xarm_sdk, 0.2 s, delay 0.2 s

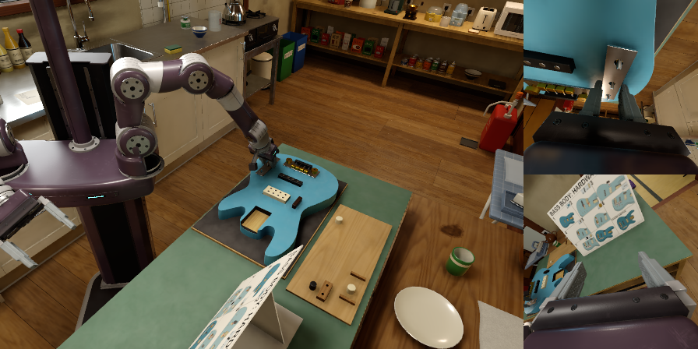R 378 43 1089, 48 72 -49, 64 -68 -37, 94. L -104 614 929, -39 34 -86, -65 -76 0, 31. Base. Camera 921 383 1684, -77 16 -61, 15 99 6
right.set_servo_cartesian([377.6, 43.4, 1089.5, -143.0, -52.0, 12.5])
right.set_gripper_position(850)
left.set_servo_cartesian([-104.0, 613.6, 929.2, -179.8, 31.0, -40.5])
left.set_gripper_position(280)
base.move(0.0, 0.0, 0.0)

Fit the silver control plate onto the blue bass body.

right.set_servo_cartesian([377.6, 43.5, 1089.4, -143.0, -52.0, 12.6])
left.set_servo_cartesian([-103.8, 613.4, 923.4, -179.8, 31.1, -40.5])
left.set_gripper_position(3)
base.move(0.1, -0.1, 0.0)
